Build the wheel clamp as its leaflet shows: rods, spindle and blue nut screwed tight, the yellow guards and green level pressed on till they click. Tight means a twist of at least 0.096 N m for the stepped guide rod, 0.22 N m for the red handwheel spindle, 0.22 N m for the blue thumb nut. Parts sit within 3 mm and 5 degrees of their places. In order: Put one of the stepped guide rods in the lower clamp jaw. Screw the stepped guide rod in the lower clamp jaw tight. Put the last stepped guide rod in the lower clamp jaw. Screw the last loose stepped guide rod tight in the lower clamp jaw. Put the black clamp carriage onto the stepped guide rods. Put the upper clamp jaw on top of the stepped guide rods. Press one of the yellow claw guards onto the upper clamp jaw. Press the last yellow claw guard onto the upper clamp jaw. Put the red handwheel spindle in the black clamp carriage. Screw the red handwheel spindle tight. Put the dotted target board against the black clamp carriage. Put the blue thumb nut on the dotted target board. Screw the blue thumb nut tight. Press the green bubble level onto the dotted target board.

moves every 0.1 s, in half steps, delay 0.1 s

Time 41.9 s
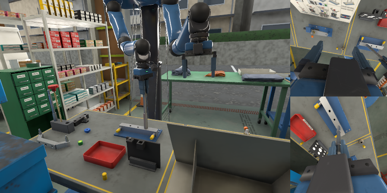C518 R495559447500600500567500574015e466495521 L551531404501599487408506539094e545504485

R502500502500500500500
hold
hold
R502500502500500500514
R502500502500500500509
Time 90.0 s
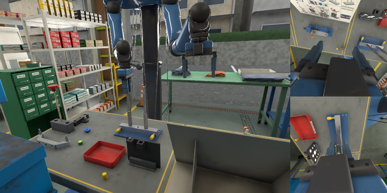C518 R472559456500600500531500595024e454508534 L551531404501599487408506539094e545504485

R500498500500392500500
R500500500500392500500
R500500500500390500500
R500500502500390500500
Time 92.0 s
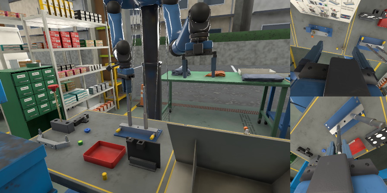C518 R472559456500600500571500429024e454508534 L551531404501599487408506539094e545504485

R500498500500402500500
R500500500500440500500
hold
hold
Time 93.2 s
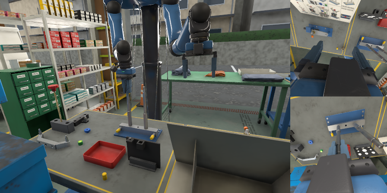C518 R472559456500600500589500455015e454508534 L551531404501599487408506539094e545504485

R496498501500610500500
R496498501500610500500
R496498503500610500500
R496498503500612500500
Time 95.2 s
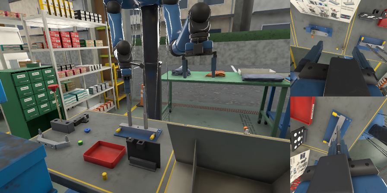C518 R472559456500600500489500599015e454508534 L551531404501599487408506539094e545504485

R496498503500612500500
R496498503500610500500
R498498502500600500500
R498498502500560500500
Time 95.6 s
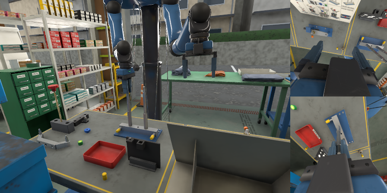C518 R472559456500600500565500576015e454508534 L551531404501599487408506539094e545504485

R498498500500520500500
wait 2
R498498502500500500514
R496498503500500500509
hold
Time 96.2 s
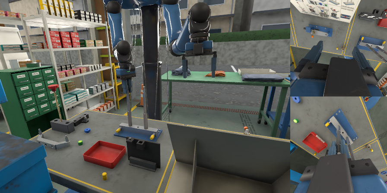C518 R472559456500600500577500564015e454508533 L551531404501599487408506539094e545504485

hold
hold
R500500500
R502500500500490500500
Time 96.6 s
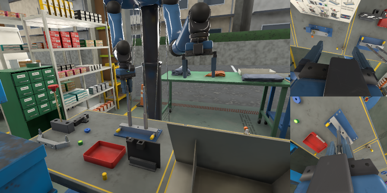C518 R472559456500600500577500564024e454508534 L551531404501599487408506539094e545504485

R502500500500450500500
R500500500500412500500
R500500500500394500500
R500498502500392500500
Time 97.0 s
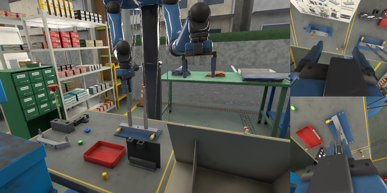C518 R472559456500600500550500587024e454508534 L551531404501599487408506539094e545504485

R500498502500392500500
R500500500500390500500
R500500500500390500500
R500498500500392500500
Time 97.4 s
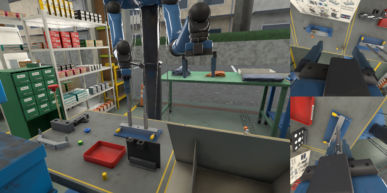C518 R472559456500600500470500595024e454508534 L551531404501599487408506539094e545504485

R500500500500392500500
R500500500500390500500
R498500502500390500500
R498498502500392500500
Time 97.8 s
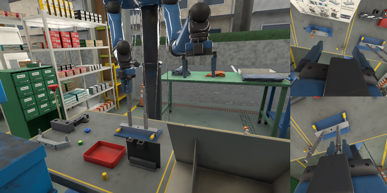C518 R472559456500600500409500542024e454508534 L551531404501599487408506539094e545504485

R500498500500392500500
R502498500500390500500
R500500500500390500500
R500500500500392500500
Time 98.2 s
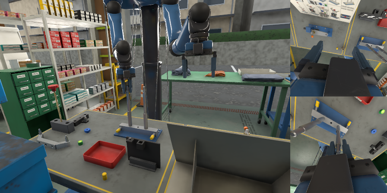C518 R472559456500600500404500472024e454508534 L551531404501599487408506539094e545504485

R500500500500392500500
R500500500500392502500
R500500502500390502500
R500498502500390500500
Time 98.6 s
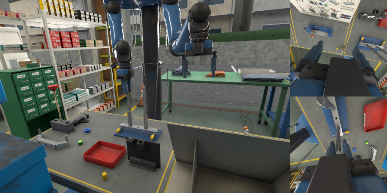C518 R472559456500600500455500410024e454508534 L551531404501599487408506539094e545504485

R500498500500392500500
R500500500500392500500
R500500500500390500500
R500500500500390500500
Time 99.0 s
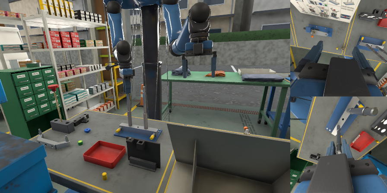C518 R472559456500600500545500411024e454508533 L551531404501599487408506539094e545504485

R500500500500392500500
R500498502500402500500
R500498502500442498500
R500500500500480498500
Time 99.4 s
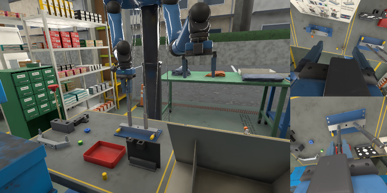C518 R472559456500600500595500470024e454508534 L551531404501599487408506539094e545504485

hold
R500500500500500500492
hold
hold
hold
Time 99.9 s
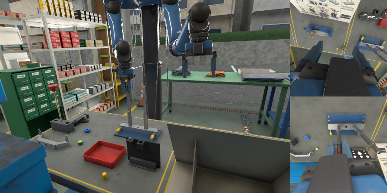C518 R472559456500600500598500479024e454508534 L551531404501599487408506539094e545504485

hold
R498498502500502502493
hold
R496498503500500500493
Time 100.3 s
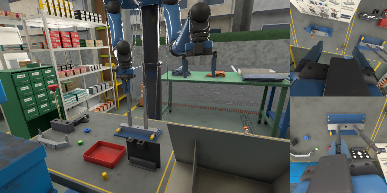C518 R472559456500600500598500479016e454508534 L551531404501599487408506539094e545504485

R496498503500510500500
R498498502500550500500
R498498502500590500500
R498498502500608500500
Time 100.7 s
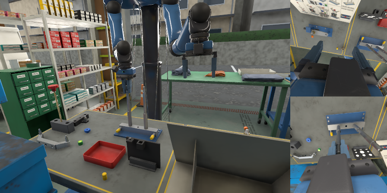C518 R472559456500600500596500471016e454508534 L551531404501599487408506539094e545504485

R496498503500612500500
R496498503500612500500
R496498503500610500500
R496498503500610500500
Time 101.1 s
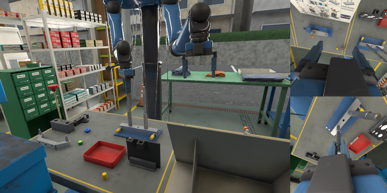C518 R472560456500600500536500407016e454508534 L551531403501599487408506539094e545504485

R496498503500612500500
R496498503500612500500
R496498503500612500500
R496498503500612500500
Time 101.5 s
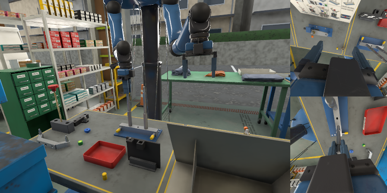C518 R472560456500600500456500410016e454508534 L551531404501599487408506539094e545504485

R496498503500610500500
R496498503500610500500
R496498503500612500500
R496498503500612500500
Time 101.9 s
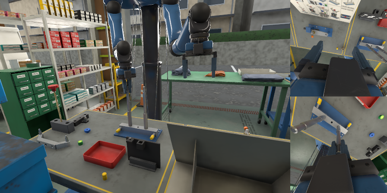C518 R472560456500600500407500462016e454508534 L551531404501599487408506539094e545504485

R496498503500612500500
R496498503500610500500
R496498503500610500500
R496498501500612500500
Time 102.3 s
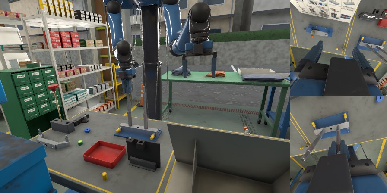C518 R472560456500600500410500543016e454508534 L551531404501599487408506539094e545504485

R496498501500614500500
R496500503500614500500
R498500502500612500500
R498500502500612500500
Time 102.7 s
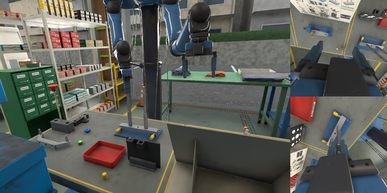C518 R472560456500600500481500598016e454508534 L551531404501599487408506539094e545504485

R500500502500606500500
R500500500500592500500
R500500500500574500500
R500500500500554500500
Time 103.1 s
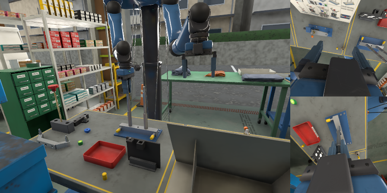C518 R472560456500600500555500584016e454508534 L551531404501599487408506539094e545504485

R500500500500536500500
R500500498500520500500
hold
hold
